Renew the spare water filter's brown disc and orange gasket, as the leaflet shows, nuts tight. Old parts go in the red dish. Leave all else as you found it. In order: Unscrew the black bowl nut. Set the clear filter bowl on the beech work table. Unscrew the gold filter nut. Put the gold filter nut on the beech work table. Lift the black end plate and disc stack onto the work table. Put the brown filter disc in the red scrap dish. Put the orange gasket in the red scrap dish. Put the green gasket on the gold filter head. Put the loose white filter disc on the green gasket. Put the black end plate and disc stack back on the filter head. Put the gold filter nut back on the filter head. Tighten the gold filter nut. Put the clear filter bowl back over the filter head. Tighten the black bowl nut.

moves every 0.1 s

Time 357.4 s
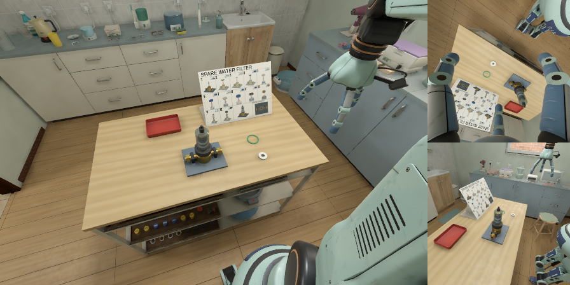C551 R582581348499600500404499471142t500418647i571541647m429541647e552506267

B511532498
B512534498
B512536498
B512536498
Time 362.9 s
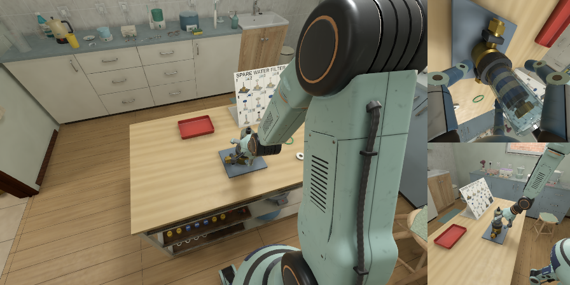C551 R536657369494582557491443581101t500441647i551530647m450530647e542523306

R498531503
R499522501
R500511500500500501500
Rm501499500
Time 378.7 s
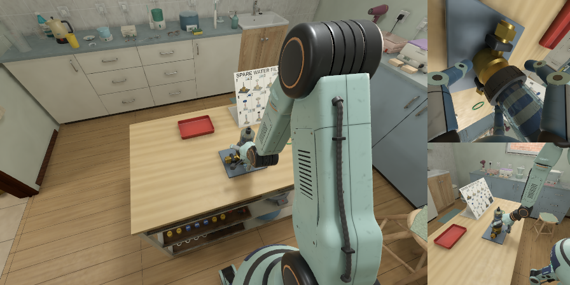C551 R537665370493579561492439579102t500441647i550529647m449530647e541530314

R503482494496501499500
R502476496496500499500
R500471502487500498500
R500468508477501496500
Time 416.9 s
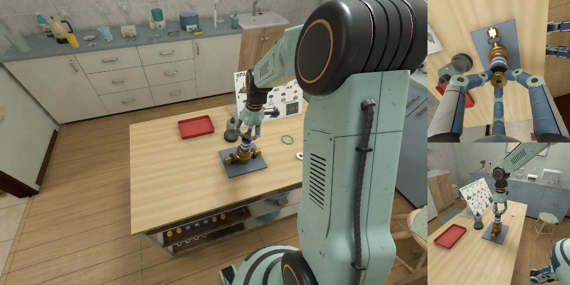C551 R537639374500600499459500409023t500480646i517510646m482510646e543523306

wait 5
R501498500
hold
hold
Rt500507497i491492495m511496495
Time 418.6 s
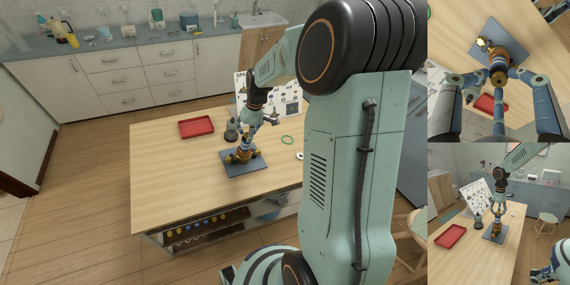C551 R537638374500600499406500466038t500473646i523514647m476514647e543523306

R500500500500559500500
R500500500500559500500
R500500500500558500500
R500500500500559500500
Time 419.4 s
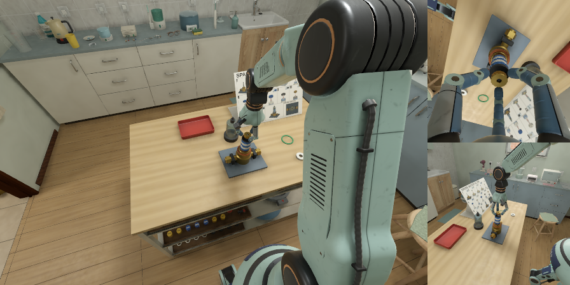C551 R537639374500600500484500599038t500473646i523514647m476513646e543523306

R500500500500559501500
R500500500500558500500
R500500500500557500500
R500500500500558500500
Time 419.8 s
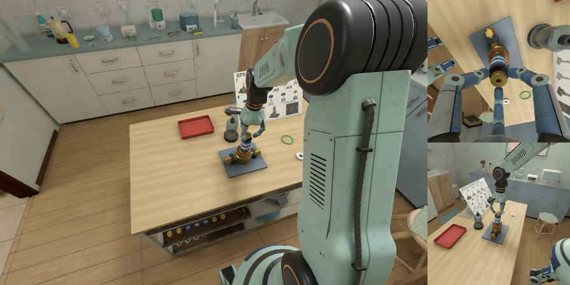C551 R537639374500600499566500575038t500473646i523514647m476513646e543523306

R500500500501558500500
R500500500501559500500
R500500500500557500500
R500500500500559500500
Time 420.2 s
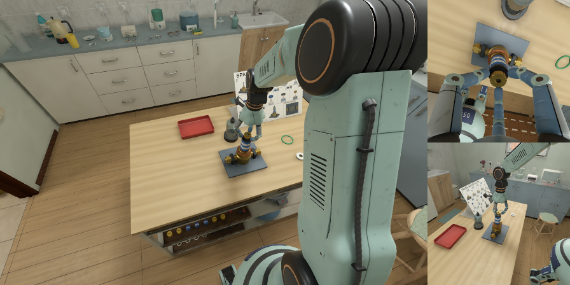C551 R537639374500600500600500498038t500473646i523514647m476513646e543523306

R500500500500559500500
R500500500500557500500
R500500500500554500500
R500500500501534500500
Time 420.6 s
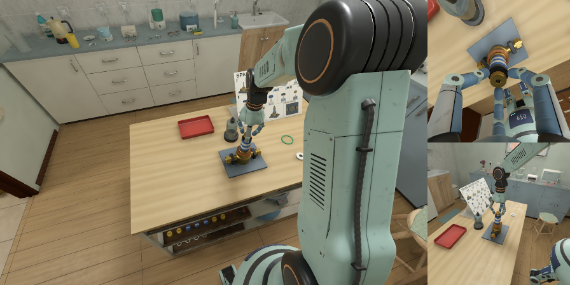C551 R537639374500600499563499423038t500473646i523514647m476513646e543523306

R500500500501512500500
R499500500500502500500
hold
R500500500
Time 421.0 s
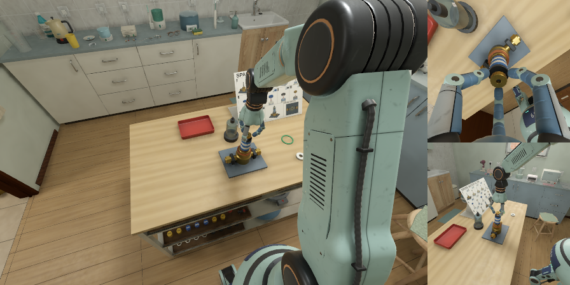C551 R537639374500600500554500416038t500473646i523514647m476513646e543523306

hold
hold
Rt500511500i490494500m510495500
Rt500503500i496498499m504498499
Rt500503500i497498500m503498500
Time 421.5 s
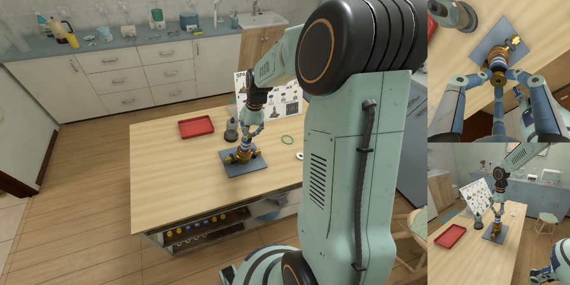C551 R537639374500600500554500416028t500478647i518511646m481511647e543523306

Rt500501500i499499500m501499500
Rt500506499i494496498m506496498
Rt500509497i489493495m512493495
Ri490494495m511494495
hold
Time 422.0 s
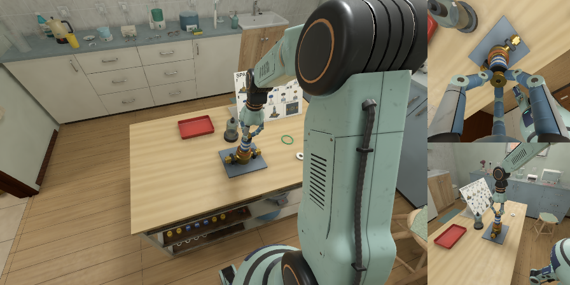C551 R537639374500600500554500416024t500480646i517510646m482511646e543523306

R500499500500487500500i491495496m509494496
R500499500500463500500
R500499500500447500500
R500499500500442500500
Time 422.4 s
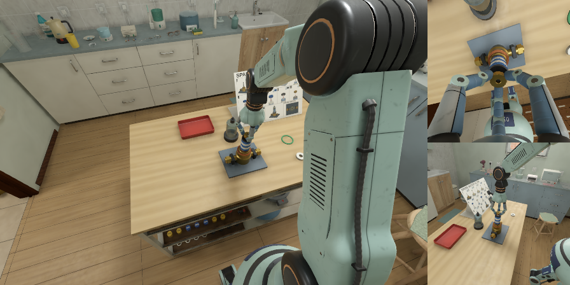C551 R537639374500600500592500460024t500480646i516510646m482510646e543523305

R500499500500441500500t500509496i490493495m512494494
R500500500500441500500t500510496i489492494m513493494
R500499499500440500500t500510495m514493493
R500499499500440499500
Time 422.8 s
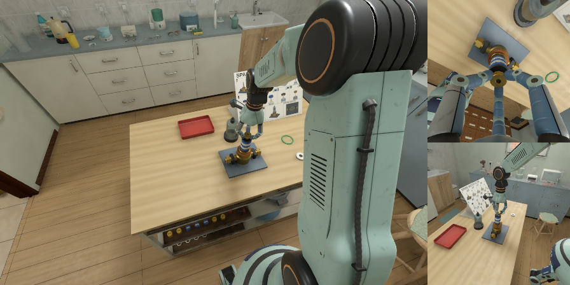C551 R537639374500600500589500546023t500480646i516510646m483510646e543523305

R500499500500440499500i488491493
R500499500499441500500m512492494
R501499499499442500500
R501499499500441500500
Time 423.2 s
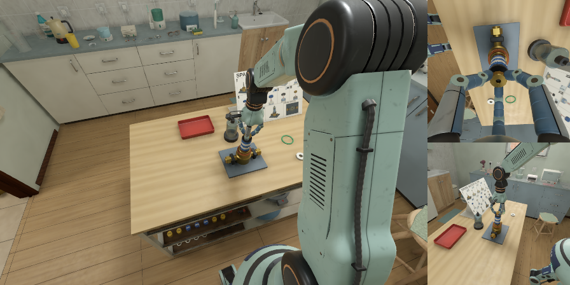C551 R537639374500600500520500598023t500480646i517510646m483510646e543523305

R500499499500441500500
R501499499500441500500
R501499500500440499500
R501499500500442499500
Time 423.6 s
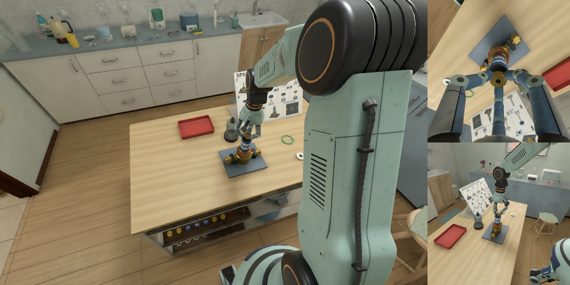C551 R537638374500600500436500577023t500480646i517510646m483510646e543523305

R501499500499442500500
R501499500499441500500
R501499500500441500500
R501499500500440500500
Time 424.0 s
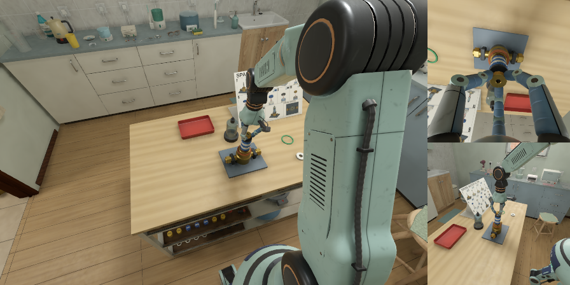C551 R537638374500600500400500500023t500480646i516510646m483510646e543523306

R501499500500441499500
R501499500500440499500
R501498500500442500500
R501497500500441500500
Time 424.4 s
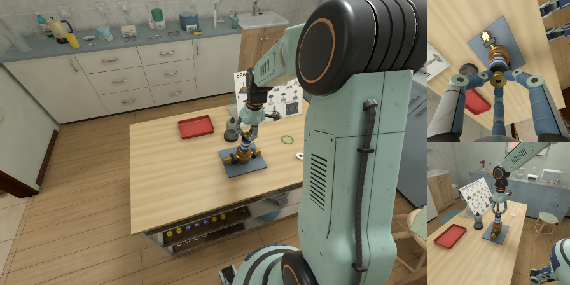C551 R537638374500600499438499422023t500480646i516510646m483510646e543523305

R500497501500454500500
R500499500500478500500t500510496i489491494
R500500500
Rt500508497i491492496m510493495
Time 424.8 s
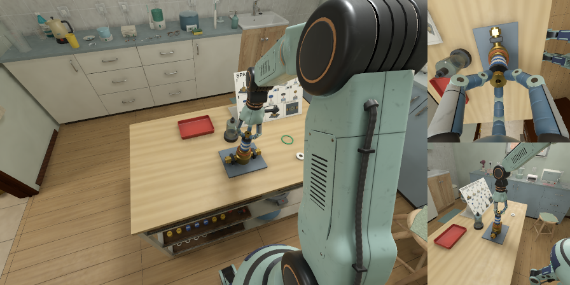C551 R537637374500600499464499407023t500480646i517509646m483510646e543522305

R500500500500500500500t500507498i493494497m508494496
Rt500507497i493494496
hold
hold
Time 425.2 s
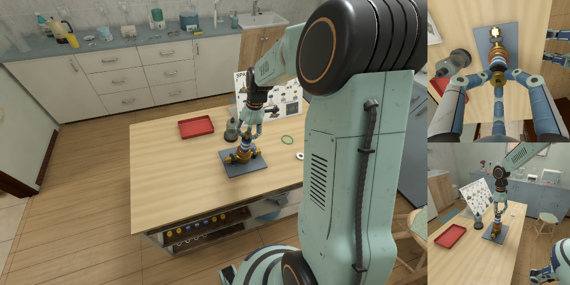C551 R537637374500600499464499407024t500479646i517509646m483510646e543522305

hold
R500500501
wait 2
R500491500
R500482500
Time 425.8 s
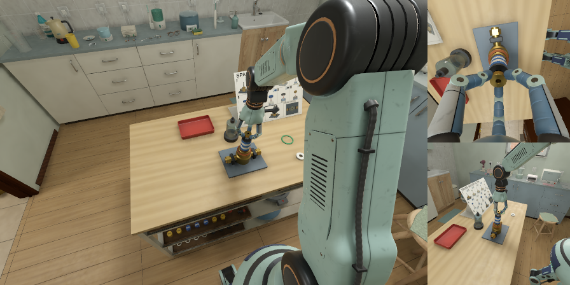C551 R537636374500600499464499407024t500479646i517509646m483510646e543522304

R498480501t500509496i491493495m509493495
R495485501500499500500t500508497i492494496m507494496
R485495502500496500500t500509496i491494495m509493495
R475506505500494500500t500510496i490493495m510492495
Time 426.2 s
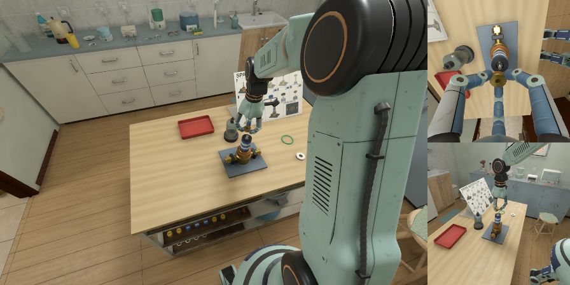C551 R534630375500600500467500406024t500479646i517509646m483510646e542520302

R465517507500493500500t500511495i489492494m512492494
R459524508500492500500
R457529507500491500500
R458532507500491500500
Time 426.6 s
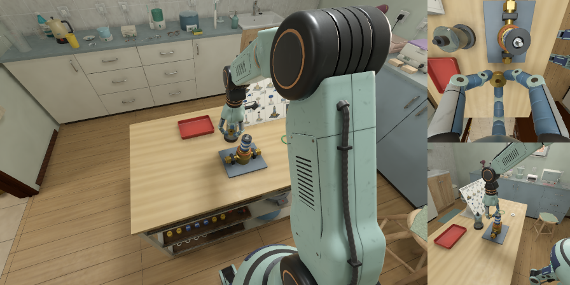C551 R517640378501600499478499402023t500479646i517509646m483510646e534527309

R459535507500492501500
R462536507501493501500
R465539506501494501500
R467542506500494501500
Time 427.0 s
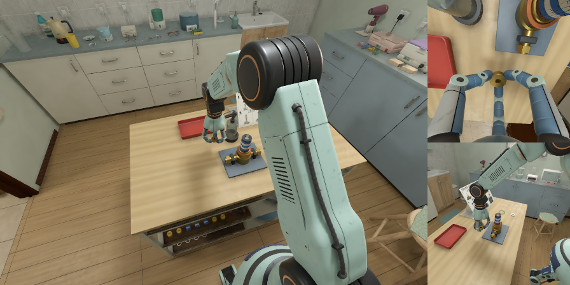C551 R500656381500600499489499401023t500480646i517509646m483510646e524538318

R471545505500495501500m511491494
R477547504501496500500
R485543503
R492536501501499501500
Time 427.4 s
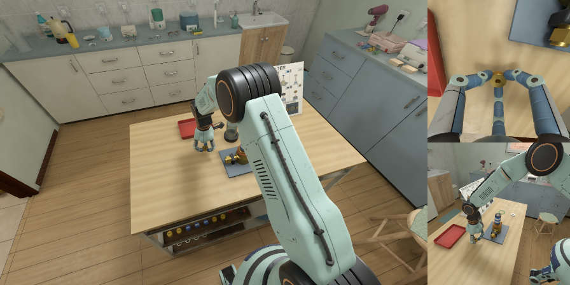C551 R490675383501600499495499400023t500479646i517509646m483509646e517553325

R497526500
R500517500
R501508500500500500500
hold
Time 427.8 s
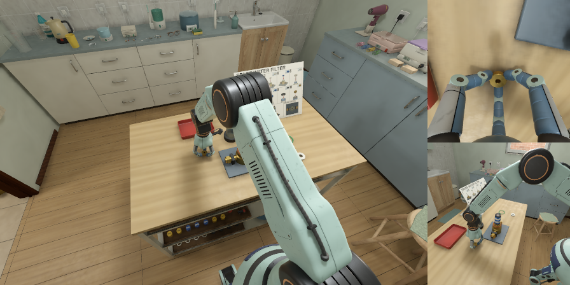C551 R490683383500600499495499400023t500479646i517509646m483509646e515558328

hold
Rt500495499i503502499m497502499
Rt500496498
hold
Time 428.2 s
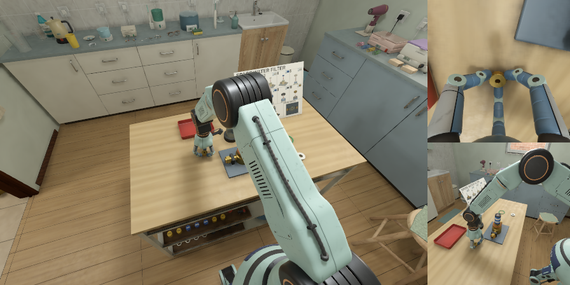C551 R490683383500600500495500400028t500476645i518510645m481510645e515558328

Rt500495499i503502499m497502499
Rt500493502i505503501m495503501
Rt500495502i506504501m494503501
Ri505504502m495503502
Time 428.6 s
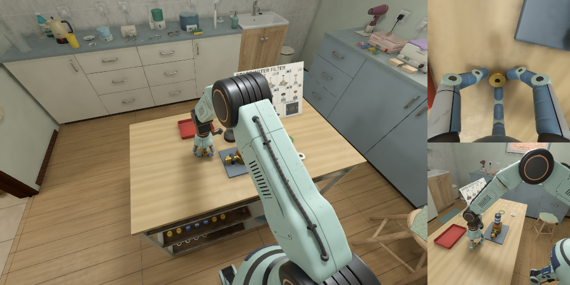C551 R490683383500600500495500400039t500470646i523513645m477513645e515558328

hold
hold
R500490500t500494500i506503500m495504500
R501479500i506503500
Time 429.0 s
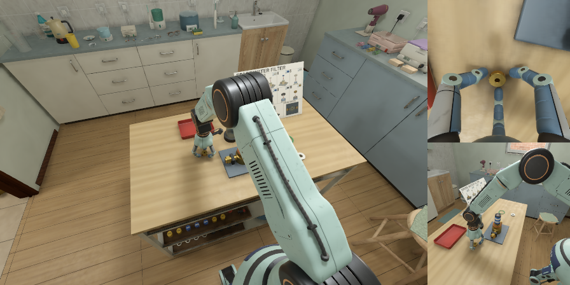C551 R490682383500600500495500400046t500469646i526515646m473515647e515557327

R503466499
R507457499500501500500
R514451498500503500500m499500500
R520450496499504500500
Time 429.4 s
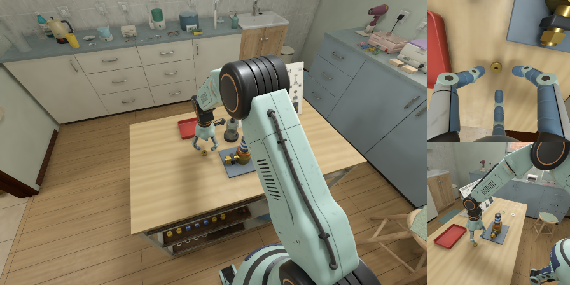C551 R493664382500600500493500400056t500464646i531518646m469518647e520545321

R527452495499504500500
R533456495499505499500
R538460494500507499500
R542465492500508500500
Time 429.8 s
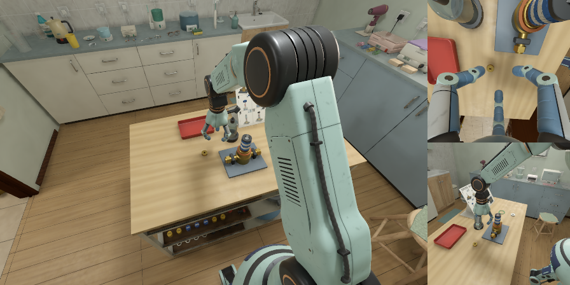C551 R507644380500600500485500401056t500464646i531518646m469518647e529531312

R546470491499509500500
R548475492499510499500
R548482492499510499500
R543490492499509499500
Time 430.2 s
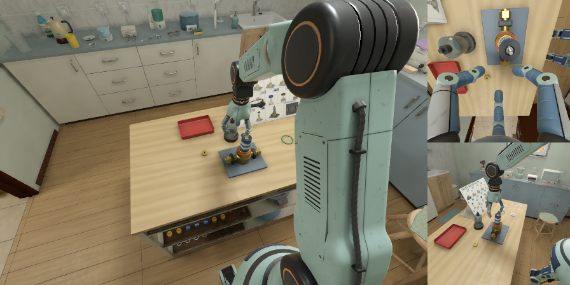C551 R527633376499600500471500404056t500464646i531518646m469518647e539523305

R532498495500507499500
R520504497500504499500
R509504499
hold
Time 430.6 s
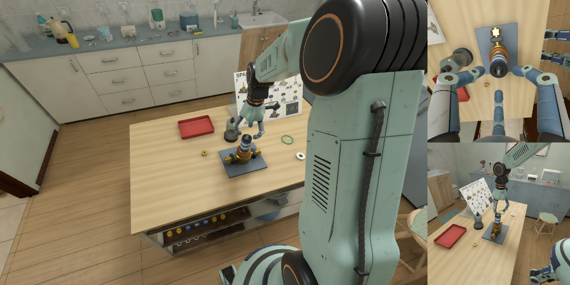C551 R537634374500600500465500406056t500464646i531518646m469518647e543521303

R500500500500500500500
hold
hold
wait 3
R500508500
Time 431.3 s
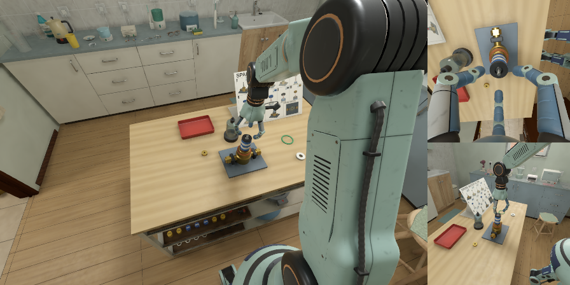C551 R537634374500600500465500406056t500464646i531518646m469518647e543521303

R499518500
R499530500
R500537500
R500538500
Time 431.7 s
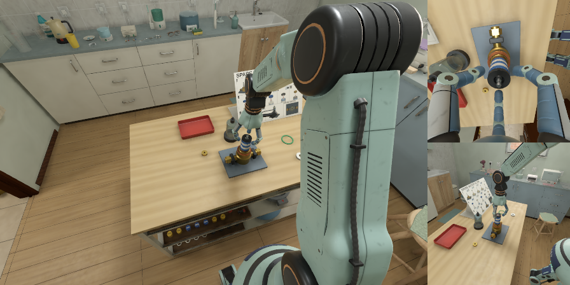C551 R537645374500600499465500406056t500464646i531518646m469518647e542526309

R500532500
R500524500
R500515500
R500508500
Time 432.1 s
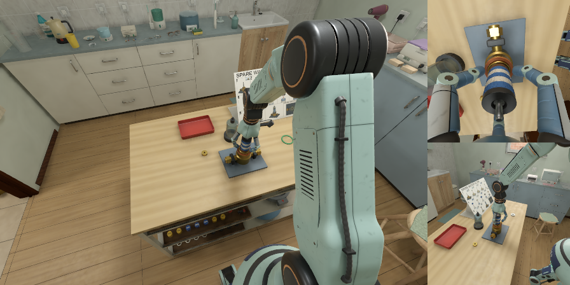C551 R537656374500600500465500406056t500464646i531518646m469518647e542531315

hold
hold
hold
Rt500511500i490494500m510494500
hold
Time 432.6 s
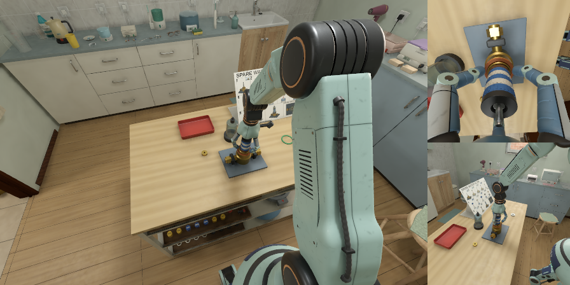C551 R537657374500600500465500406053t500466646i530517646m471517647e542531315

Rt500511500i490494500m510494500
Rt500501500i497499499m503498499
Rt500503498i493497497m507496497
Rt500507496i489494494m512494494
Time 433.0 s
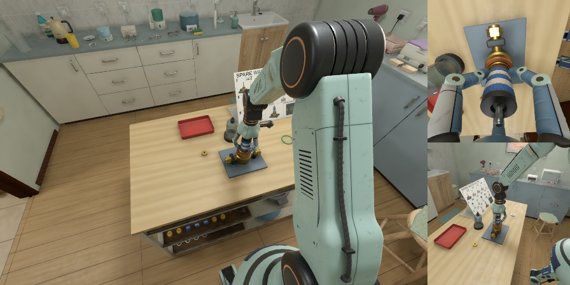C551 R537657374500600500465500406038t500473646i524514647m476513647e542531315

Rt500509497i488494495
Rt500508497
hold
Ri489494496
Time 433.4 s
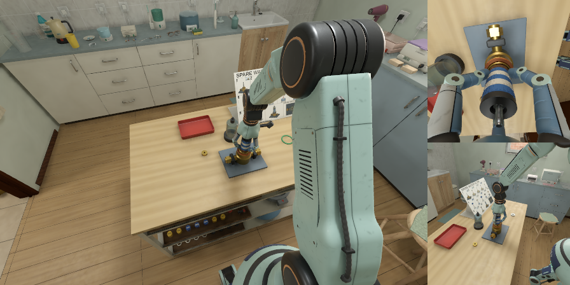C551 R537657374500600500465500406037t500474646i523513646m477513646e542531315

hold
hold
R500492500
R500482500
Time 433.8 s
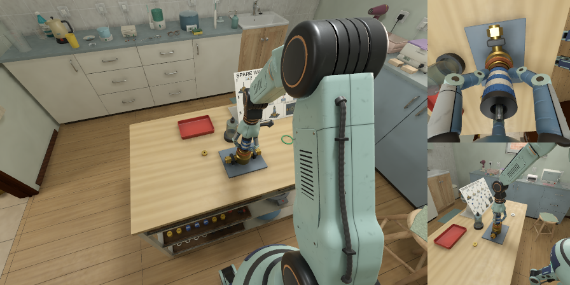C551 R537655374500600500465500406037t500474646i524513646m477513646e542530314

R500472499
R500465499
R500458500
R500457501
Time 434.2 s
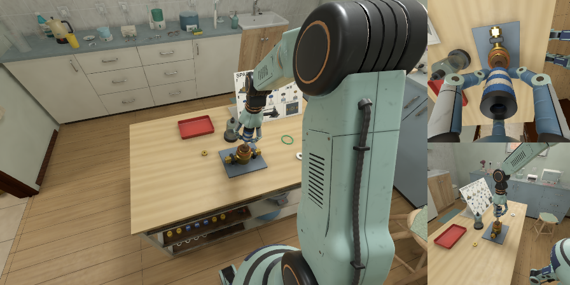C551 R537639374500600500465500406037t500474645i524513646m477513646e542524307

R500461501
R499471499
R495482498
R490494494499498500500
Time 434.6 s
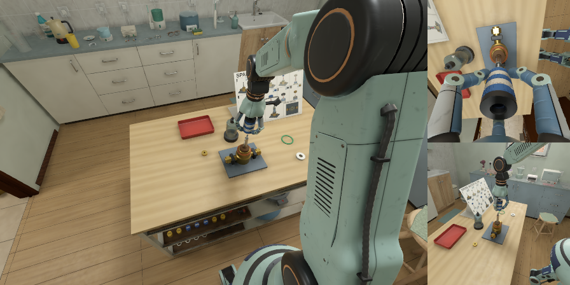C551 R535628374500600500465500406037t500474645i524513646m477513646e543519300

R483504490499495500500
R477513487500494500500
R470522484500492500500
R465528481500491500500
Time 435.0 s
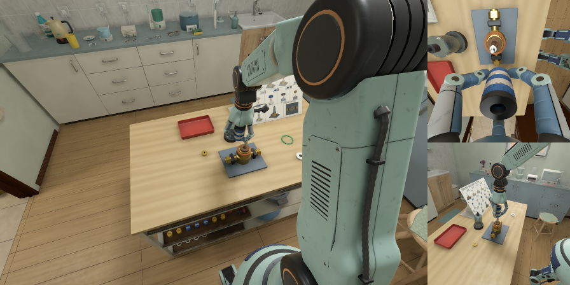C551 R524635367501600499475500403037t500474645i524513646m477513646e539519300

R463532480500491500500
R464535479500491501500
R466539480500490501500
R469540482500491501500
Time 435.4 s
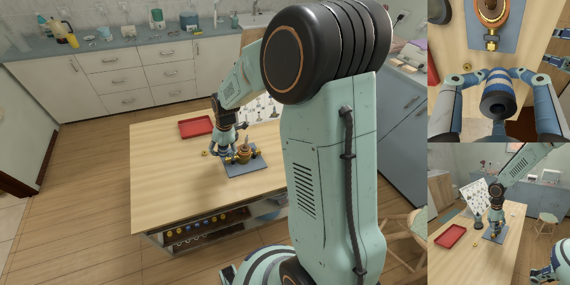C551 R509651359501600500489500401037t500474645i524513646m477513646e531523303

R471542484500492501500
R473544485500493500500
R479544488500494500500
R483544491500495501500i488495496
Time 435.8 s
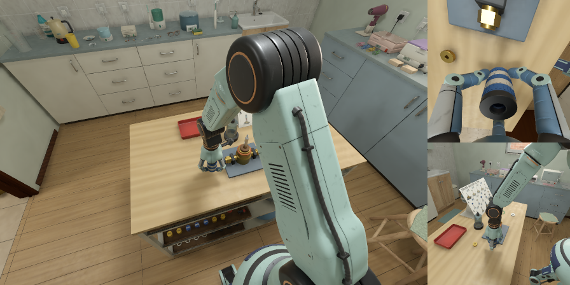C551 R499670353501600499499499400037t500474645i524513646m477513646e521533311

R490539494500497501500
R495532497
R498523499501499501500
R500515499
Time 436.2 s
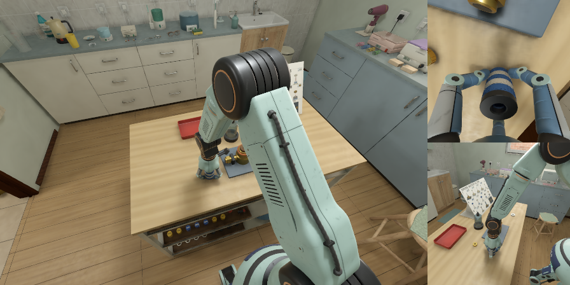C551 R496683352500600500502500400037t500474645i524513646m477513646e516542317

hold
R500502500
hold
hold
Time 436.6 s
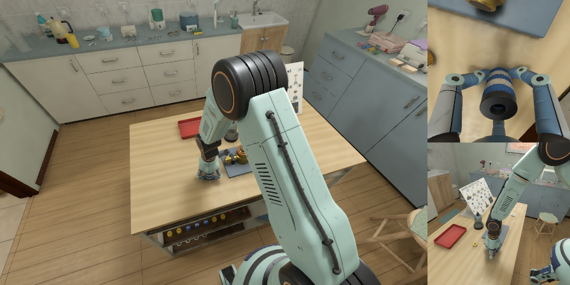C551 R496684352500600500502500400036t500474645i524513646m477513646e515543318

Rt500505499i491496497m509496497
Rt500502499i497499499m503499499
Rt500499500i501501500m499501500
Rt500497500i503502500m497502500
Rt500495500i504502500m496502500
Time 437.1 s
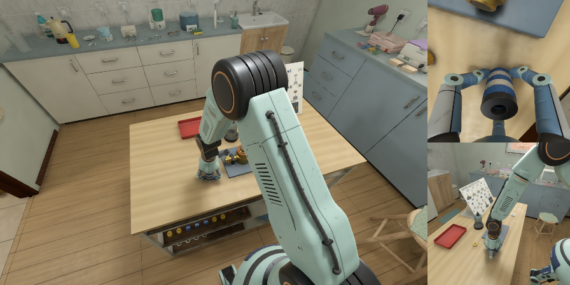C551 R496684352500600500502500400041t500472646i526514646m475514646e515543318

Rt500491500i507504500m493504500
Rt500494500i507505500
Rt500496501i507504501
Ri505503501
hold
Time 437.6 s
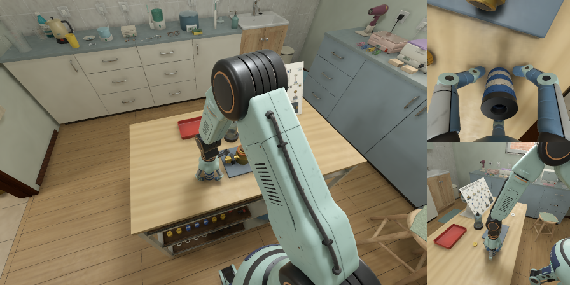C551 R496684352500600500502500400056t500464646i532518646m469518646e515543318

hold
R500492500t500499500
R500481500
R500468500i499500500
